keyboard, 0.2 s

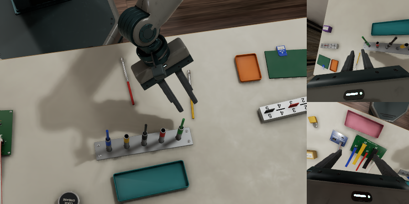R -497 1083 395, 0 100 0, 94 0 34, 128. L 135 1144 464, 46 83 -31, -84 30 -45, 29. Camera 1258, 5 93 37, 100 -5 0

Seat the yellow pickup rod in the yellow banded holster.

L> d13 f19 w4 i12 e6 j9
